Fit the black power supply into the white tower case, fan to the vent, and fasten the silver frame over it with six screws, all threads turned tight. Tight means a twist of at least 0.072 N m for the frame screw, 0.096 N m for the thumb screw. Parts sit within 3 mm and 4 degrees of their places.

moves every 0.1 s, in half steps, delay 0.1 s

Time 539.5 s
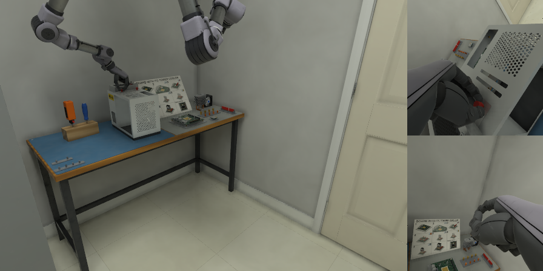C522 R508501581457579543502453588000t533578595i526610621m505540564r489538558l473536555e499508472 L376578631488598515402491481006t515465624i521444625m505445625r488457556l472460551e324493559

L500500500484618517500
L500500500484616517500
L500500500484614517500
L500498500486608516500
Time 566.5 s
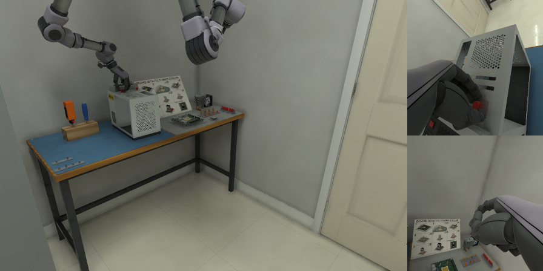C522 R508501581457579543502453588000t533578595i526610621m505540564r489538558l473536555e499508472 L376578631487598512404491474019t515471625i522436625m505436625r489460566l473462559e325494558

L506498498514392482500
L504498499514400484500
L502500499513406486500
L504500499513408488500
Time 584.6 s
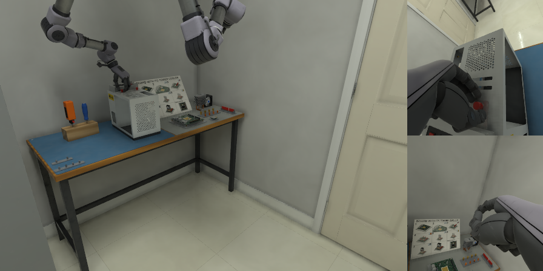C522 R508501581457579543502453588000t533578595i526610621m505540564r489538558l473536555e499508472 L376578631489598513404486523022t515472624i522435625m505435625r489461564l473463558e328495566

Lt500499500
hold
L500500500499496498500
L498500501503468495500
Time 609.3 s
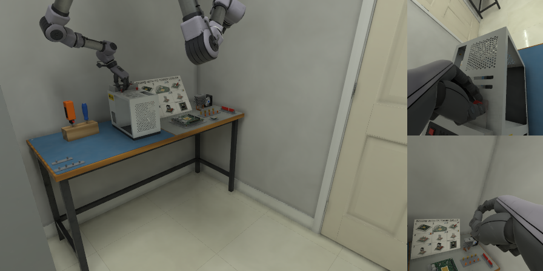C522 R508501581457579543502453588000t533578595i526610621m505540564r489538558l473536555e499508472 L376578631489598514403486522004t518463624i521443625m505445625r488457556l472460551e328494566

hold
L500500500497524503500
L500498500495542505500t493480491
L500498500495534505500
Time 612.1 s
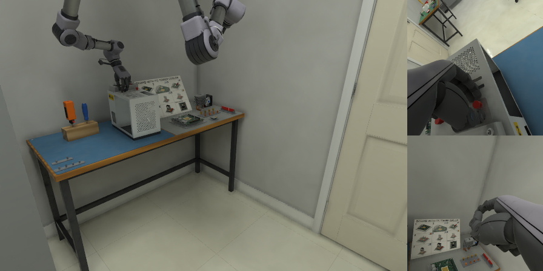C522 R508501581457579543502453588000t533578595i526610621m505540564r489538558l473536555e499508472 L375578631489599513422483560021t514472624i522436625m505434625r489459564l473462559e337499572

Lm500501500
L500500500502494499500r500500501
L500500500505462495500
L500500500508426490500
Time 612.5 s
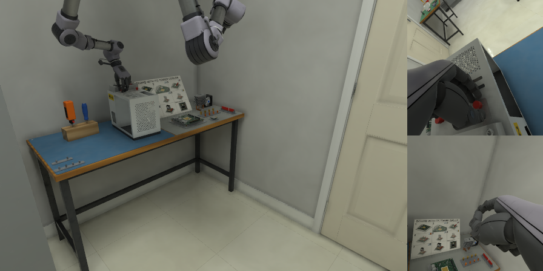C522 R508501581457579543502453588000t533578595i526610621m505540564r489538558l473536555e499508472 L376578631489598514416483552020t514471625i522435626m505436625r489460566l473462559e334498571

L499500498509406487500
L504500499511404487500
L504500499513404486500
L504500499513412486500
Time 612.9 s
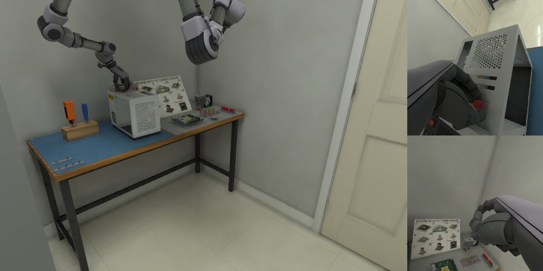C522 R508501581457579543502453588000t533578595i526610621m505540564r489538558l473536555e499508472 L376578631488598512401490487020t514471625i522435626m505436625r489460566l473462559e325493559

L502500499510442489500
L502498499
hold
hold
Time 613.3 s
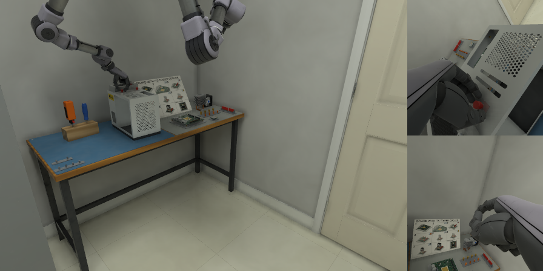C522 R508501581457579543502453588000t533578595i526610621m505540564r489538558l473536555e499508472 L376578631489598513408495462020t514471625i522435626m505436625r489460566l473462559e325494552

Lt501497500i500503500m500502500
Lt501494500i499506500m500505500
Li499507500m500505500
Lt500495500i499507500m500505500
Lt500499500i499507500m500505500
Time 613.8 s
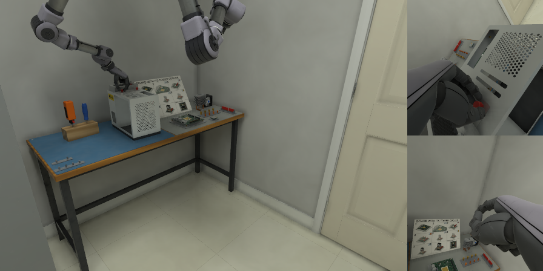C522 R508501581457579543502453588000t533578595i526610621m505540564r489538558l473536555e499508472 L376578631489598514408495462009t515466625i521442626m505441626r489460566l473462559e325494552

Li500503500m500506500
Lt500493498i500505498m500503499
Lt502480493i499510496m500507496r500500498l500500498
Lt503475490i499513494m500509494r500500497
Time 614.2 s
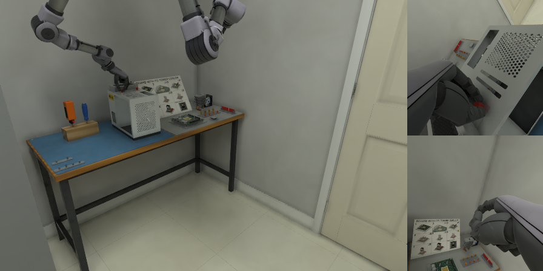C522 R508501581457579543502453588000t533578595i526610621m505540564r489538558l473536555e499508472 L376578631489598514408495462005t515464624i521444626m505443626r489460565l473462558e325494552

Ll500500497
L501500502498504501500t502477491i499513495m500510495r500500497
L499500502497526505500r500500497l500500498
L498500501494550508500l500500498
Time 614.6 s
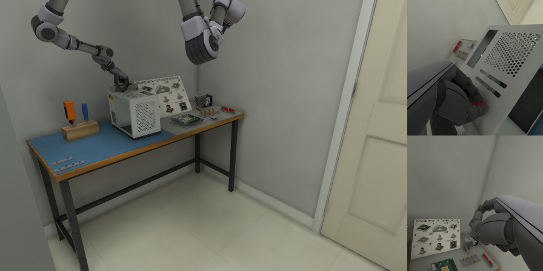C522 R508501581457579543502453588000t533578595i526610621m505540564r489538558l473536555e499508472 L376578631489599513405494468004t515464624i521444626m505444625r489460562l473462556e325494554

L498500501492566510500t502475490i499515494m500511495r500500497l500500498
L498500501492564508500t502472488i499517493m500512494l500499498
L499500502495542505500t501470486i498518492m500514493r500499497l500499498
Ll500499498
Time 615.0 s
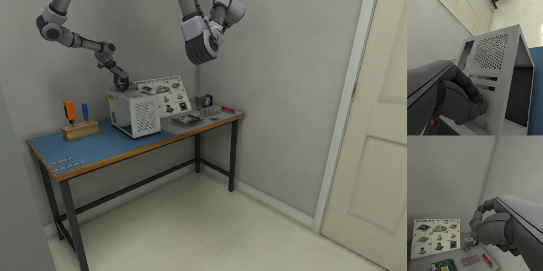C522 R508501581457579543502453588000t533578595i526610621m505540564r489538558l473536555e499508472 L376578631489598513401488508003t518462624i521444626m505444625r488459558l473461553e326493563

L500500500500504500500t499471486r500499498l500499498
Lr500499498
hold
L500500500498502501500
L500500500499514502500
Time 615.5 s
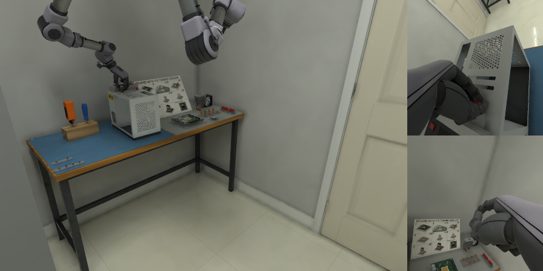C522 R508501581457579543502453588000t533578595i526610621m505540564r489538558l473536555e499508472 L376578631489599513401488509003t518462624i521444626m505445625r488458556l472460551e326493564

L500500500497524505500
L500500500497520503500t497471486r500499500l500499499
hold
hold
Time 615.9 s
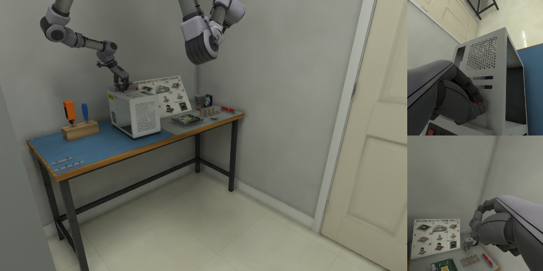C522 R508501581457579543502453588000t533578595i526610621m505540564r489538558l473536555e499508472 L376578631489599513403487521003t518462624i521444626m505445625r488457556l472460551e327494566

hold
L500500500499514502500
L500500500499524504500
L500500500499520504500
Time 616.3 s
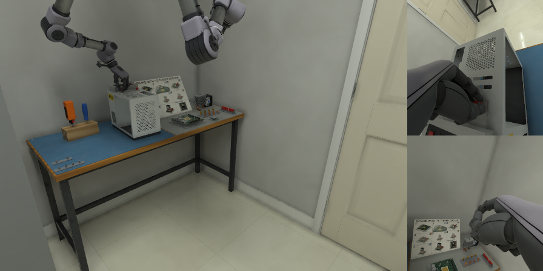C522 R508501581457579543502453588000t533578595i526610621m505540564r489538558l473536555e499508472 L376578631489599513405486527002t518462624i521444626m505445625r488457556l472460550e329495567

Lt495471486i498519491m500511493
hold
hold
L500500500499514502500
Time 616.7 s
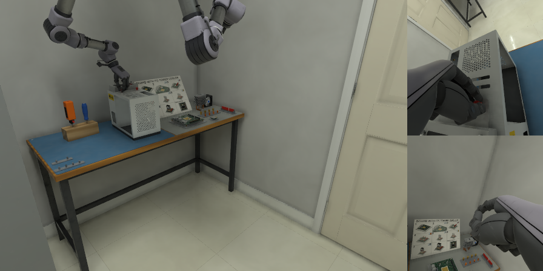C522 R508501581457579543502453588000t533578595i526610621m505540564r489538558l473536555e499508472 L376578631489598513407485532002t519462624i521444626m505445625r488457556l472460550e330496568

L500498500497526503500t494472487
L500498500497522503500
hold
Lt493472487m500511494
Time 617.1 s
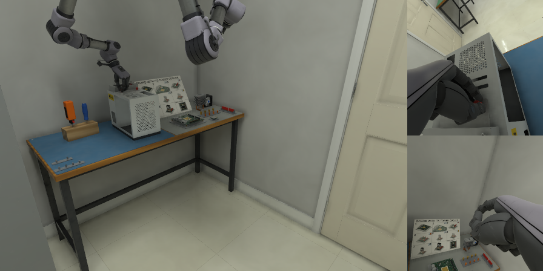C522 R508501581457579543502453588000t533578595i526610621m505540564r489538558l473536555e499508472 L375578631489599513411484544002t519462624i521444626m505445624r488457556l472460550e332497570

hold
hold
Lt492472486
hold
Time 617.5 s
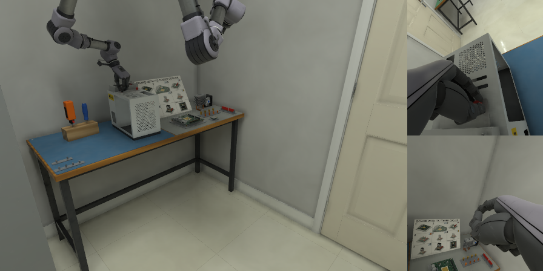C522 R508501581457579543502453588000t533578595i526610621m505540564r489538558l473536555e499508472 L375578631489599513411484543003t517462624i521444626m505445625r488457556l472460550e332497570

hold
hold
hold
hold
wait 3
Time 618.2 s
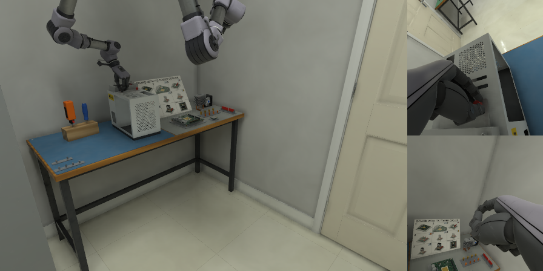C522 R508501581457579543502453588000t533578595i526610621m505540564r489538558l473536555e499508472 L375578631489599513411484543004t515463624i521444626m505445625r488457556l472460550e332497570

Lt496475489i499517493m500509495
Lt507492498i500507498m500503498
Lt511508504i500497501m500499500
Lt511508504
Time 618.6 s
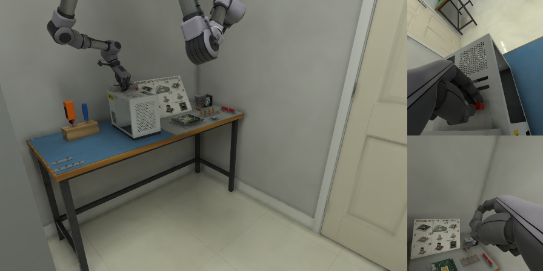C522 R508501581457579543502453588000t533578595i526610621m505540564r489538558l473536555e499508472 L377578631490599513411485544000t504457621i521445626m505445624r488457556l472460550e333497570

L491502498t509507503i500498500m500499500
Lt506505501i500499499m500498500
Lt507503500i500499499m500497500
Lt506505500i501494499m500493500r500501502l500501502
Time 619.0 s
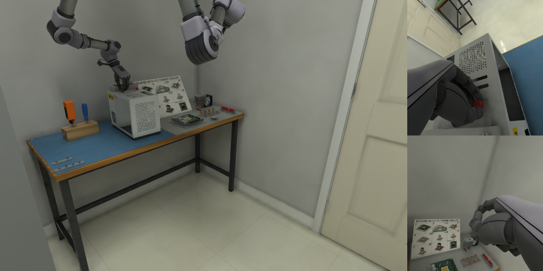C522 R508501581457579543502453588000t533578595i526610621m505540564r489538558l473536555e499508472 L376578631489599513412484544009t513466624i522441626m505443624r488457556l472460550e332497570

Lt505507500i501492499m500491500r500502506l501502505
Lt501504500i500495500m500492501r500503507l501502506
Lt498501500i500499500m500498501r500502506l500502505
Lr500501504l500501504
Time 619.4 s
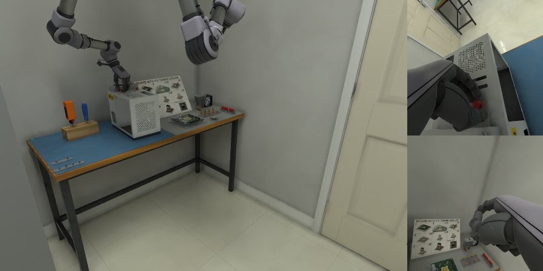C522 R508501581457579543502453588000t533578595i526610621m505540564r489538558l473536555e499508472 L375578631489599513412484544022t516471624i522434625m505434625r489460563l473462557e332497570

Lr500500503
Li500501500l500500502
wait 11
L500498500
L500486500
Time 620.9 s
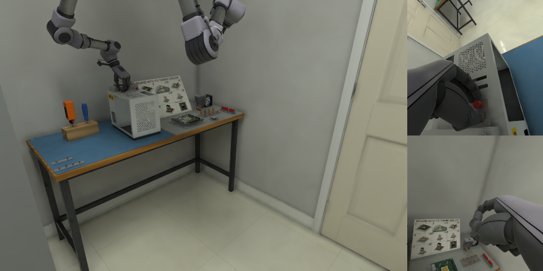C522 R508501581457579543502453588000t533578595i526610621m505540564r489538558l473536555e499508472 L375578631489599513412484544020t515471624i522436625m505435625r489460566l473463559e332497570

L501474502500498500500
L506470507502490499500
L515474510503480497500
L528486519505464495500
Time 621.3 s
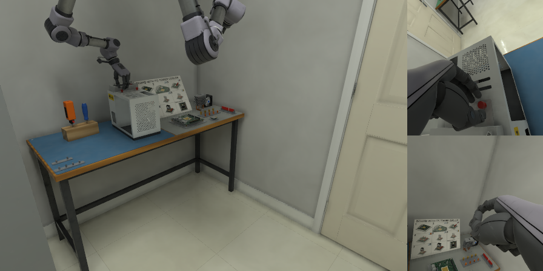C522 R508501581457579543502453588000t533578595i526610621m505540564r489538558l473536555e499508472 L377573632489598514409484537020t515471624i522436625m505435625r489460566l473463559e328494570

L535494530504450493500
L542500534506440490500
L547500537508436490500
L547500537508434492500
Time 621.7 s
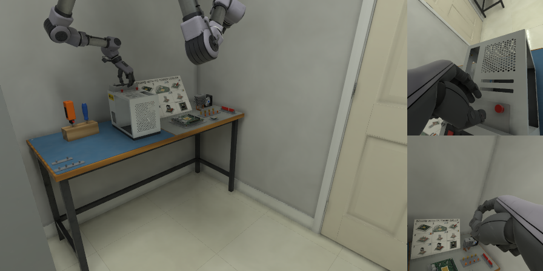C522 R508501581457579543502453588000t533578595i526610621m505540564r489538558l473536555e499508472 L384572638489599513401488504020t515471624i522436625m505435625r489460566l473463559e332498566

L547498537508436492500
L542498532508442492500
L536502526509452494500
L521510517505468497500
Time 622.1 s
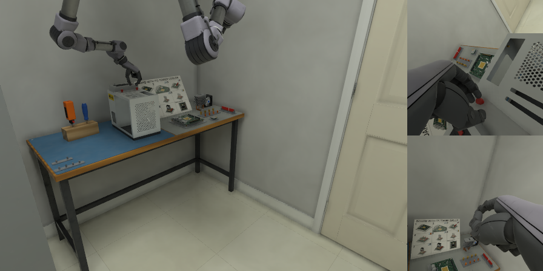C522 R508501581457579543502453588000t533578595i526610621m505540564r489538558l473536555e499508472 L393572646489599513409496458020t515471624i522436625m505435625r489460566l473463559e342505561

L511516510502484499500
L503514503502494499500
L502510499502498499500
L500506500
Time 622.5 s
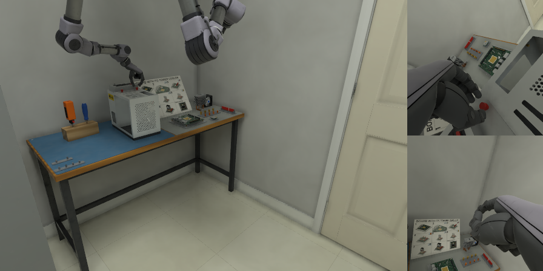C522 R508501581457579543502453588000t533578595i526610621m505540564r489538558l473536555e499508472 L395574647489599513413497451020t515471624i522436625m505435625r489460566l473463559e346507559

hold
hold
hold
L499508498
L499514498
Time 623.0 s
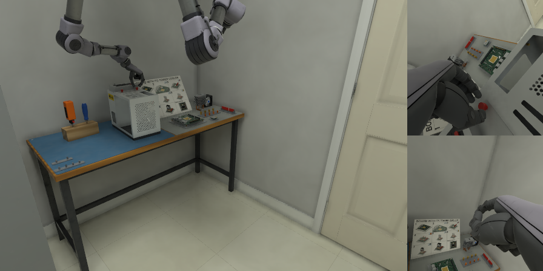C522 R508501581457579543502453588000t533578595i526610621m505540564r489538558l473536555e499508472 L395575647489598513413497451020t515471624i522436625m505435625r489460566l473463559e347507559

L499518498
L500516500
hold
hold
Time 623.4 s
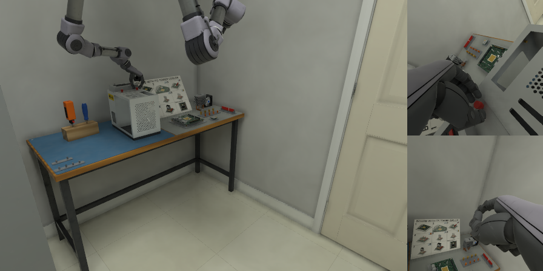C522 R508501581457579543502453588000t533578595i526610621m505540564r489538558l473536555e499508472 L395578647489598513413497451020t515471624i522436625m505435625r489460566l473463559e348507559

L500500500
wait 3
L501500502
hold
hold
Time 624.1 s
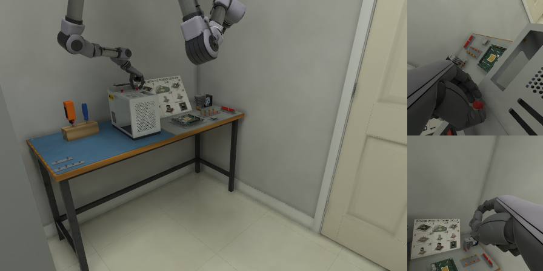C522 R508501581457579543502453588000t533578595i526610621m505540564r489538558l473536555e499508472 L395578647489598513413497451020t515471624i522436625m505435625r489460566l473463559e348508559

hold
Lt500499500i500501500m500502500
Lt500496500i500504500m500505500
Lm500505500
Lt500496500i500504500m500505500
Lt500496500i500504500m500505500
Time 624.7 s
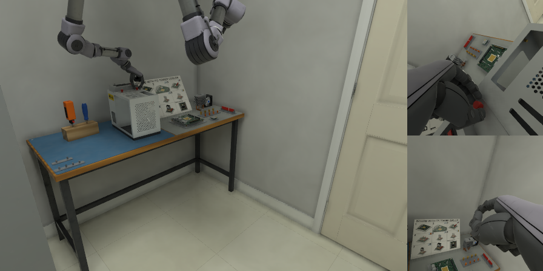C522 R508501581457579543502453588000t533578595i526610621m505540564r489538558l473536555e499508472 L395578647489598513413497451013t515468624i522439625m505440625r489460566l473463559e348508559

Lt500496500i500504500m500505500
Lt500501500i500505500m500501500
Li500505500m500500499
Lt500493498i500502499m500505498
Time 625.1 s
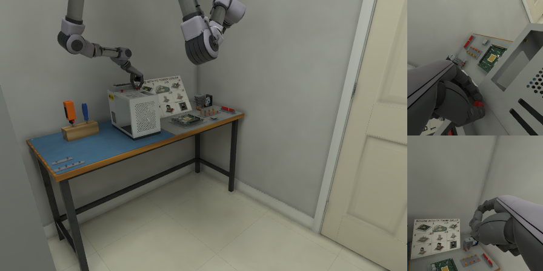C522 R508501581457579543502453588000t533578595i526610621m505540564r489538558l473536555e499508472 L395578647489598513413497451009t515467624i521444626m505442626r489460566l473463559e348508559

Lt501482494i499507496m500510495r500500498l500500498
L500500500498504501500t502476491i499510495m500512494r500500497
L500500500497522503500t502478492l500500497
L500498500495542505500r500500497
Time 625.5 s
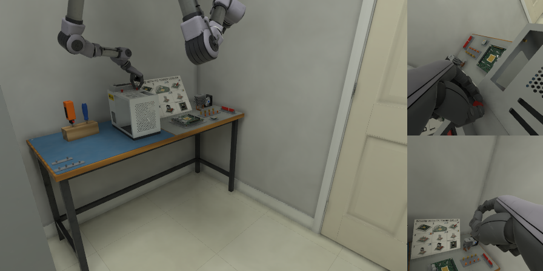C522 R508501581457579543502453588000t533578595i526610621m505540564r489538558l473536555e499508472 L395578647489599513408495460005t516464624i521444625m505444625r489460563l473463557e348507561

L498498501496554507500t502480492m500511495r500500497l500500498
L498500501494556508500l500500498
L498500501494558508500t500480492r500500497l500500498
L500500500494552508500t500477491i499512496m500512494l500500498
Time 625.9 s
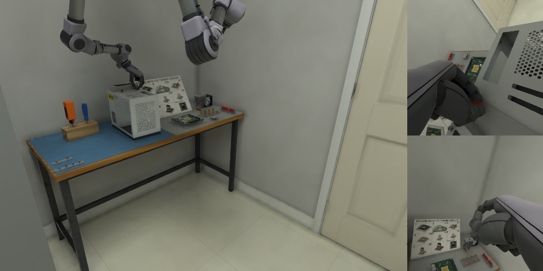C522 R508501581457579543502453588000t533578595i526610621m505540564r489538558l473536555e499508472 L395578647489598514401490494004t518463624i521444625m505445625r489460560l473463555e348505570

L500498500495534505500t499479492i499511496m500510495r500499497l500499498
Lt498479492m500510495l500499498
Lt497477490i499513494m500511494
Lt497474488i499515493m500513493r500499499l500499499
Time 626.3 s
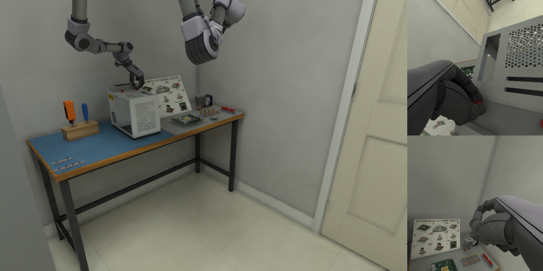C522 R508501581457579543502453588000t533578595i526610621m505540564r489538558l473536555e499508472 L395578647489598513401488509003t519463624i521444625m505446625r488459557l473461552e350505574

L499500498500502500500t497473487i499516493l500499499
L499500498498514501500m500513492r500499499
L500500500497524503500r500499499l500499499
L500500500497518503500
L499498498499508502500
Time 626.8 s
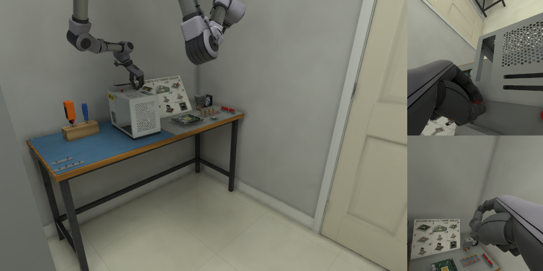C522 R508501581457579543502453588000t533578595i526610621m505540564r489538558l473536555e499508472 L395578648489599513403487520002t519462624i521444625m505446625r488457556l472460551e351505576

hold
Lt495474487
L499500498500504500500
L499500498499514502500
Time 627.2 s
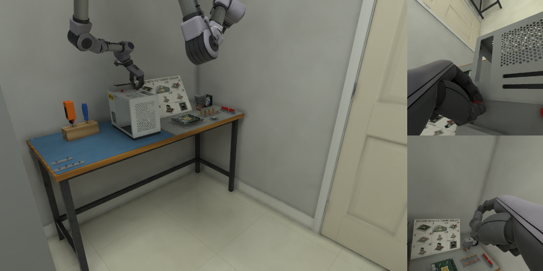C522 R508501581457579543502453588000t533578595i526610621m505540564r489538558l473536555e499508472 L395578648490599514404487523002t519462624i521444625m505446625r488457555l472460551e352505577

L499498498497524505500
L500498500497520503500
Lt494474488i499515494m500513493
hold
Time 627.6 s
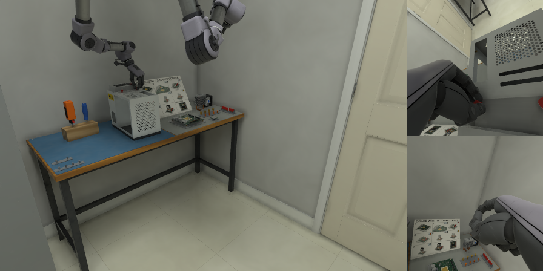C522 R508501581457579543502453588000t533578595i526610621m505540564r489538558l473536555e499508472 L395578648490599513407486533002t519462624i521443625m505446625r488457555l472460551e354505579

hold
Lt493474487
hold
hold
hold
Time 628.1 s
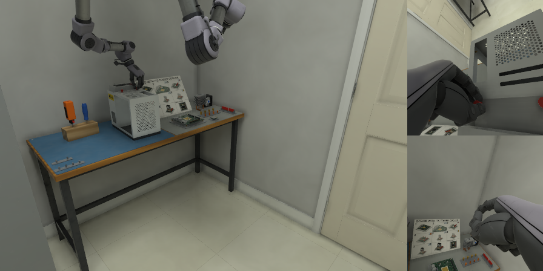C522 R508501581457579543502453588000t533578595i526610621m505540564r489538558l473536555e499508472 L395578648490599513407486533003t518463624i521443625m505446625r488457555l472460551e354505579

hold
Lt495485494i499509497m500507496
Lt500499500i500501500m500501500
Lt500501500i500499500m500499500
L499500498
Lt499500499i500500499m500499499
Lt499500500i500499500m500499500
Lt499504500i500496500m500495500
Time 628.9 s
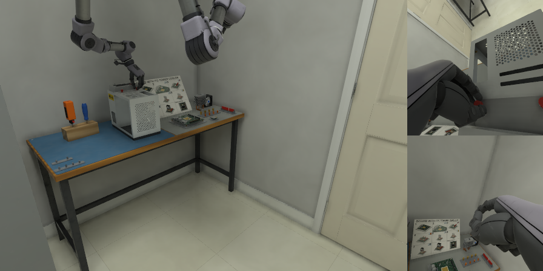C522 R508501581457579543502453588000t533578595i526610621m505540564r489538558l473536555e499508472 L395578648489599513407486533008t519465624i521441625m505444625r488457555l472460551e354505579

Lt498506500i501493500m500491500r500502504l500501504
Lt497506500i500495500m500491500r500501505l501502505
Lt497502500i500498500m500495500r500500507l501502506
Lm500499500r500501506l500501504
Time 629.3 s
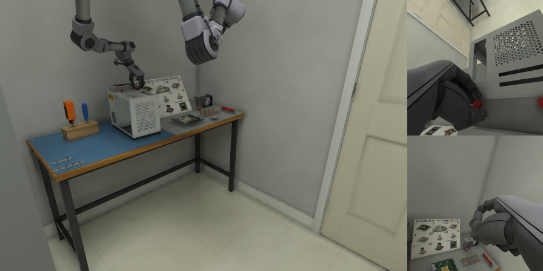C522 R508501581457579543502453588000t533578595i526610621m505540564r489538558l473536555e499508472 L394578647489599513407486533021t516471624i522435625m505434625r488458561l473462556e354505579

Lm500501500l500500503
Lr500501503l500500502
Lm500501500
hold
hold
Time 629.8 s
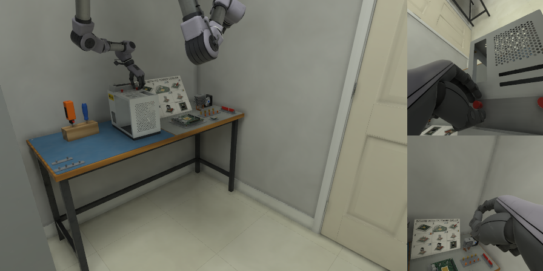C522 R508501581457579543502453588000t533578595i526610621m505540564r489538558l473536555e499508472 L395578647489599513407486533020t515471624i522436625m505436625r489460566l473462559e354505579

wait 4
L500500500505462497500
L502500499510422491500
L499504496511394487500
L504502499512386484500
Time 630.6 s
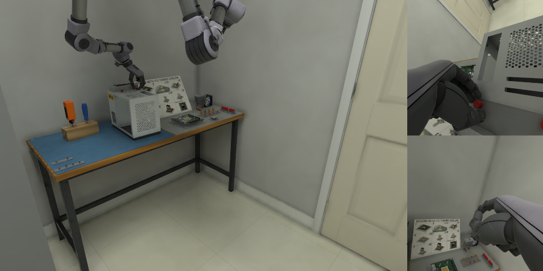C522 R508501581457579543502453588000t533578595i526610621m505540564r489538558l473536555e499508472 L394578647488598513401489488020t515471624i522436625m505436625r489460566l473462559e348506569

L504500499514388484500
L504498499514398484500
L504498499511438489500
hold
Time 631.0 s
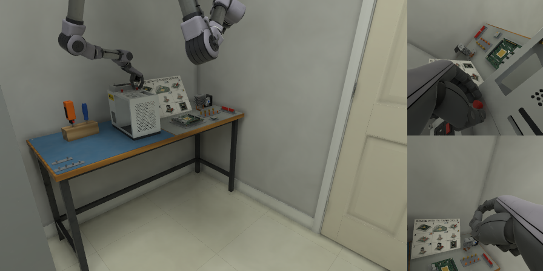C522 R508501581457579543502453588000t533578595i526610621m505540564r489538558l473536555e499508472 L395578647490599513429501429020t515471624i522436625m505436625r489460566l473462559e352509554

hold
hold
L500500500
L498500501
hold
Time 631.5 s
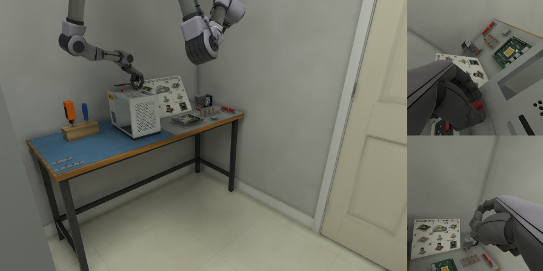C522 R508501581457579543502453588000t533578595i526610621m505540564r489538558l473536555e499508472 L395578647489599514430502428020t515471624i522436625m505436625r489460566l473462559e352509553

hold
hold
Lt500498500i500503500m500503500
Lt500496500i500504500m500504500
Li500505500m500505500
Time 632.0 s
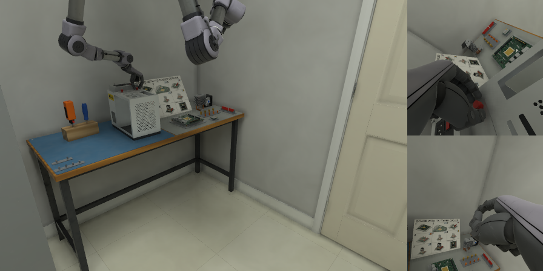C522 R508501581457579543502453588000t533578595i526610621m505540564r489538558l473536555e499508472 L395578647489598514430502428016t515469624i522438625m505438625r489460566l473462559e352509553

Lt500497500i500505500m500505500
Lt500497500i500505500m500505500
Lt500497500i500505500m500505500
Lt500501500i500501500m500501500
